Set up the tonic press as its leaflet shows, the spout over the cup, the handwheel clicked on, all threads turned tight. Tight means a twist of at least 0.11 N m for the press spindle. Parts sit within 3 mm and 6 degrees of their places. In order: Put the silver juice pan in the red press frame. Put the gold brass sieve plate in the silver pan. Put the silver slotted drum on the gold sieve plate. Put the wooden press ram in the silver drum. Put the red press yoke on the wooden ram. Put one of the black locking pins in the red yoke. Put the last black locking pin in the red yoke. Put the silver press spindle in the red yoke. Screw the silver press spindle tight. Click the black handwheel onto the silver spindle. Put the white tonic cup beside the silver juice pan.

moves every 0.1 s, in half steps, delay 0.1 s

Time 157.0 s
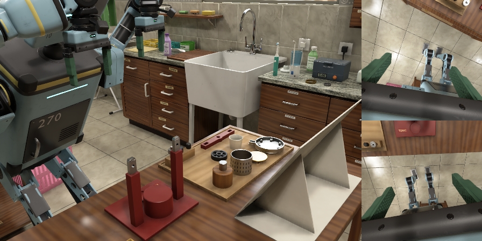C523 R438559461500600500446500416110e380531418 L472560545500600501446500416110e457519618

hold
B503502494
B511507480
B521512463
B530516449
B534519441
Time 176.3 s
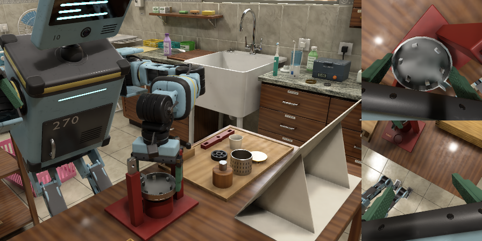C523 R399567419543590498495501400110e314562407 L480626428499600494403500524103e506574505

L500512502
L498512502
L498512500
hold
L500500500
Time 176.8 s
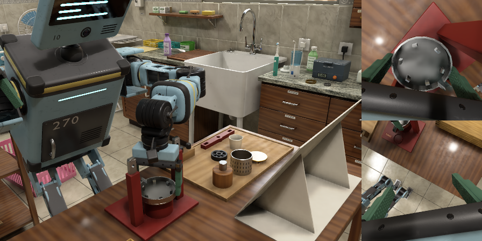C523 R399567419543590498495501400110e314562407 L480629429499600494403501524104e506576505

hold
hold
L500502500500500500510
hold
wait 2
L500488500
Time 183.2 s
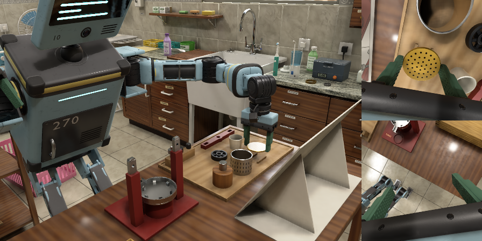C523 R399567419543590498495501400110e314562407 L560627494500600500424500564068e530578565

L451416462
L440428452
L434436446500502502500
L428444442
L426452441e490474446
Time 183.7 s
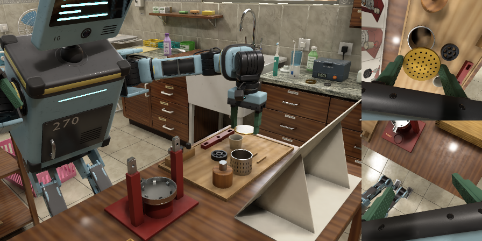C523 R399567419543590498495501400110e314563407 L544608480500600501424500565068e529570554

L424456439e486468444
L422460439
L422464439
L422464437e474462439
L420466437e468454439
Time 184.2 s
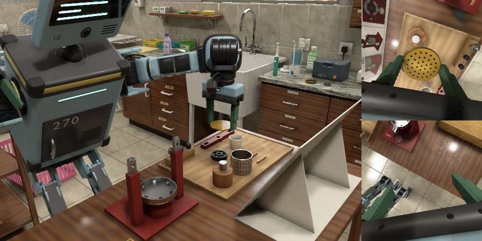C523 R399567419543590498495501400110e314562407 L523597463500600501424500565068e524562538

L420466437e464464433
L420472435e462480433
L420478435e458486429
L420484435e452484430
L418492433e446486432
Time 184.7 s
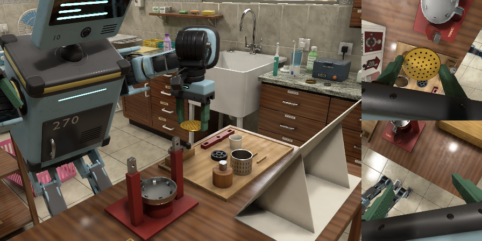C523 R399567419543590498495501400110e314562407 L501590445500600501424500565068e513555519

L420502435
L424516439
L436540448
L453560460
L473578477e493536480
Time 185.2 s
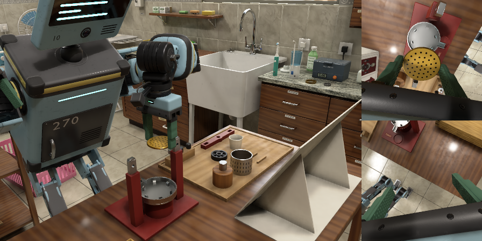C523 R399567419543590498495501400110e314562407 L482598430501600501424500565068e500558503

L490584490e508540494
L498586498e514542500
L500584500e512542500
L500568500e508530500
L500548500
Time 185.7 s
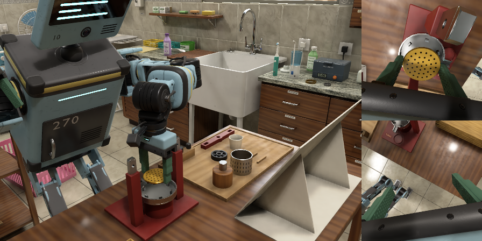C523 R399567419543590498495501400110e314562407 L480621428500600500424500565068e503569502

L500522500
hold
hold
L500504502
L500508502
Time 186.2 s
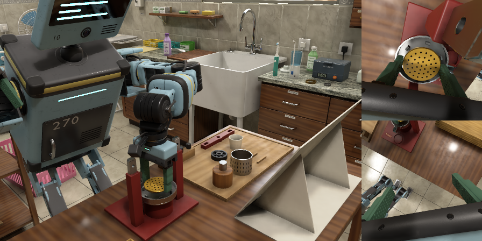C523 R399567419543590498495501400110e314562407 L480624429500600500424500565068e503571503

L502510502
L500510500
L500512500
L500514500
L500514500
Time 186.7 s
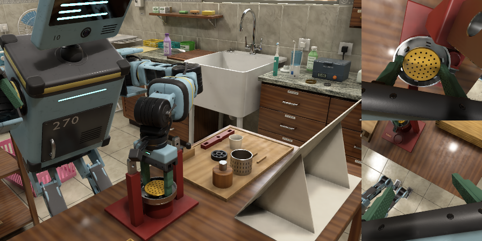C523 R399567419543590498495501400110e314562407 L480627429500600500424500565068e503573503

L500512500
hold
L500502500
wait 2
L500502500502500500510
L500502500502500500505
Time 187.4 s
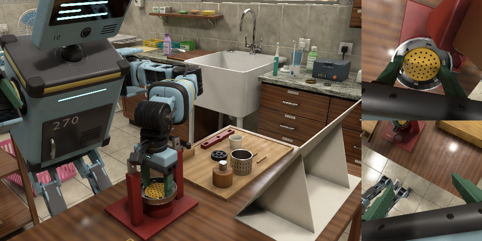C523 R399567419543590498495501400110e314562407 L480629429500600500424500565068e503573502

hold
hold
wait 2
L500488500500500500500
L500468500
L500440500
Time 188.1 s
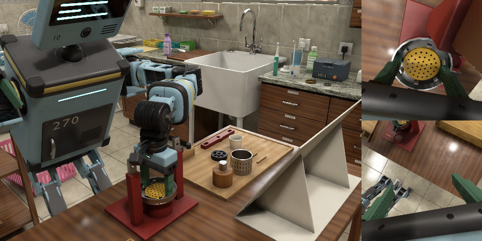C523 R399567419543590498495501400110e314562407 L480627429501600501424500565073e503572502

L498414500
L498396500e486444500
L500394500e482440503
L514398510e490446510
L533412525e507456524
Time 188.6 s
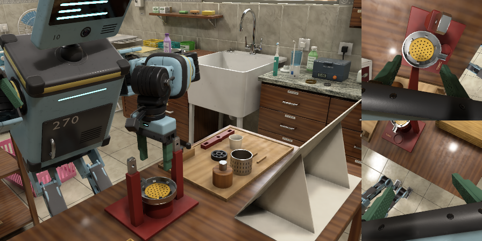C523 R399567419543590498495501400110e314562407 L481602429501600501424500565073e500558503

L555432542500500500512
L574464557
L584486563
L586498565
L584508563e550508568
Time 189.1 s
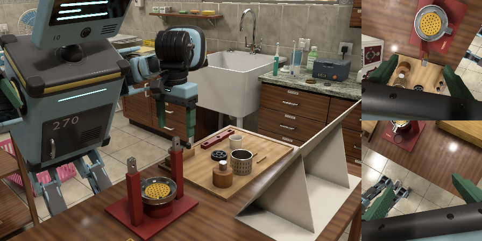C523 R399567419543590498495501400110e314562407 L499590443501600501424500565085e512555518

L584520563e546510570
L582528563
L580536561
L580542559
L578544557e528526561
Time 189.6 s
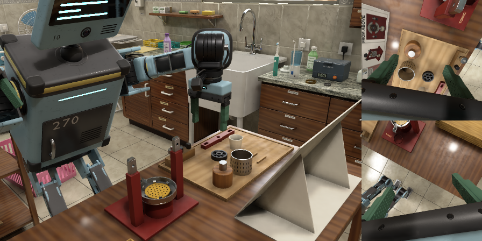C523 R399567419543590498495501400110e314562407 L521597460500600501424500565085e524561536

L576550557500498498500e524524561
L574556555e520526559
L566566550
L555574540
L539570527
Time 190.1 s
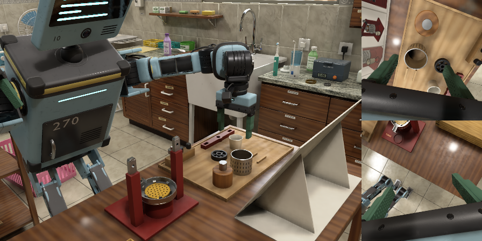C523 R399567419543590498495501400110e314563407 L541612475501600501424500565085e529570551

L521558515
L506536506
L500516502
hold
hold
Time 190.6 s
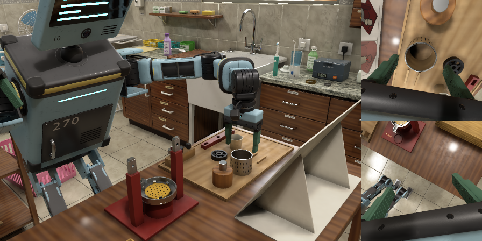C523 R399567419543590498495501400110e314563407 L545623478501600501424500565085e529574554

hold
L502514496
L502530496
L502538496
L502534498
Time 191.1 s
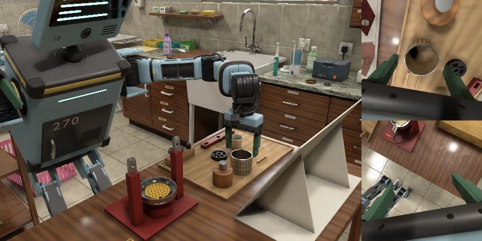C523 R399567419543590498495501400110e314563407 L545629477501600501424500565085e529576553

L500530500e500504500
L500524500
L500514500
hold
hold
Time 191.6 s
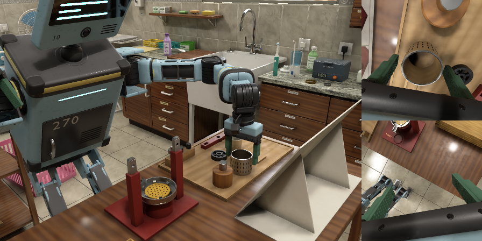C523 R399567419543590498495501400110e314562407 L545634477501600501424500565085e529578553

L500498500500500500460
L500498500500500500460
L500500500500500500460
L500500500500500500460
L500500500500500500490
L500500500500500500490
L500500500500500500490
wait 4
L500480500
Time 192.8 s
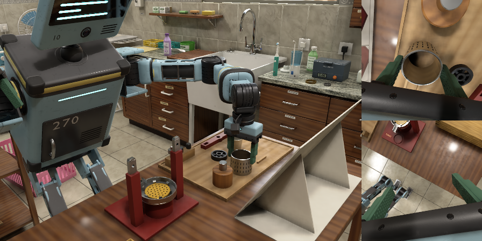C523 R399567419543590498495501400110e314562407 L545634477501600501424500565069e529578553

L498456500
L496426496
L492406494
L484398487
L473402481e489452478
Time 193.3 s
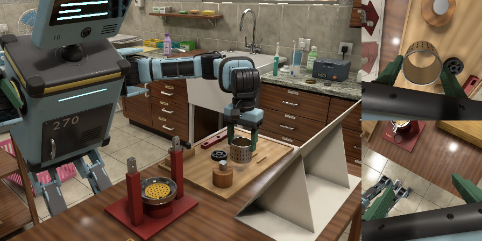C523 R399567419543590498495501400110e314562407 L544617476501600501424500564069e529570551

L461410473
L451416466
L442428456
L434436450
L430446448e470454449
